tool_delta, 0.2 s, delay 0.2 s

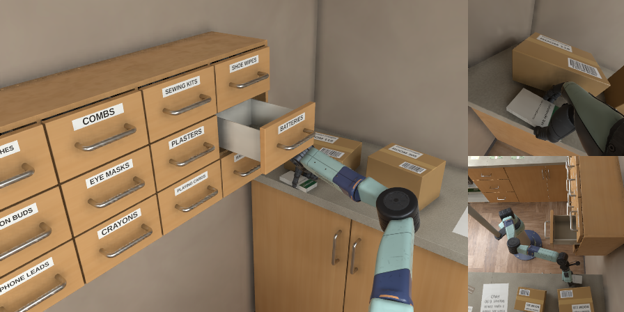R 207 847 1419, -22 95 24, 68 -3 73, 57, tips 15 11 124, 23 84 125, 6 82 125, -9 40 58, -21 40 53. Camera 1785, -2 46 89, 100 4 0

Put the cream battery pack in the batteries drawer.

R501490470501510491485t501520497i499490499m500490498r499502499l500501499
